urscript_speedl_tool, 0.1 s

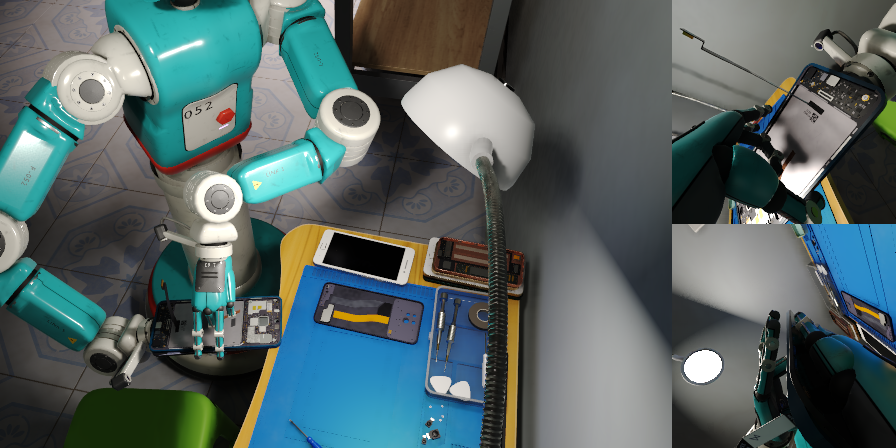R -163 614 363, 47 -88 0, 88 47 3, 21, tips 36 68 49, 18 96 62, 3 102 67, -12 97 63, -26 83 55. L -161 651 381, 0 100 -6, 2 6 100, 49, tips 10 4 77, 16 -88 71, 4 -22 60, -11 -88 72, -14 -26 39. Camera 782, 0 77 64, 100 0 0

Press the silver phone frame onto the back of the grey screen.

speedl(in_tool([0.000, 0.000, 0.000, 0.00, 0.00, 0.00]), a=5) # right
rq_move(173) # right
set_thumb([0.000, 0.000, 0.000]) # right
set_index([0.000, 0.000, 0.000]) # right
set_middle([0.000, 0.000, 0.000]) # right
set_ring([0.000, -0.002, 0.010]) # right
set_little([0.000, 0.000, 0.000]) # right
speedl(in_tool([-0.005, -0.004, -0.001, 0.00, 0.00, 0.00]), a=5) # left
rq_move(59) # left
set_thumb([0.000, 0.000, 0.000]) # left
set_index([0.000, 0.000, 0.000]) # left
set_middle([0.000, 0.000, 0.000]) # left
set_ring([0.000, 0.000, 0.000]) # left
set_little([0.000, 0.000, 0.000]) # left
